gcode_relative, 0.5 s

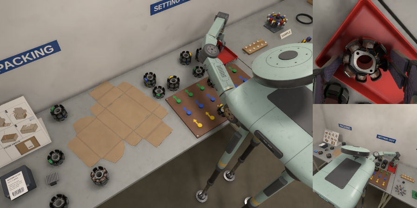R 780 -378 27, 0 0 -100, -76 -65 0, 93. Base. Camera -111 720 1225, 48 -32 -82, -55 -83 0

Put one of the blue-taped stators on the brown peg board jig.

G91 G1 X-2.4 Y12.3 Z58.7 A-0.1 B0.0 C1.8 S92.5
